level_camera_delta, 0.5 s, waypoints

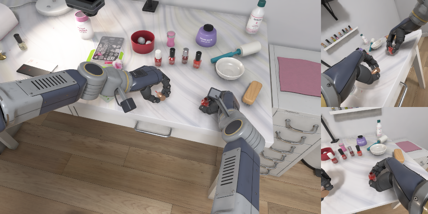R 146 556 420, -48 73 48, 67 -5 74, 17, tips 16 30 124, 24 63 126, 6 61 125, -10 43 56, -22 42 51. L 7 529 432, 36 92 12, -72 36 -59, 15, tips 15 -30 124, 24 -60 125, 6 -61 125, -10 -43 56, -22 -41 51. Camera 585, 1 81 59, 100 -1 0

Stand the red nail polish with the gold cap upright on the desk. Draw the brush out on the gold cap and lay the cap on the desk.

R501501500500500500485t501511497i499493498m500495498r500499500l501500500 L498527497516528530485t501488497i499506498m500504498r500500500l500500500
